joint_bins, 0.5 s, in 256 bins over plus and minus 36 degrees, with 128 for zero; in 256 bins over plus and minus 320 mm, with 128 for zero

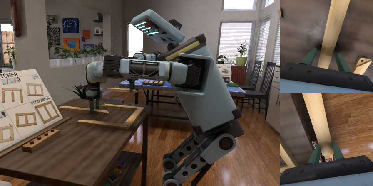R joints 135 66 -105 129 -86 85 -110, 399 -290 904, 1 0 -100, -14 -99 0, 37. L joints 125 13 -107 76 99 -76 53, 574 49 843, 1 0 -100, -15 -99 0, 62. Torso joints 369. Base. Camera 192 1168 1201, 10 -97 -21, -99 -11 3

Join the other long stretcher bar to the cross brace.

128 128 128 128 128 128 128 1 127 128 127 129 126 129 130 51 128 128 128 128
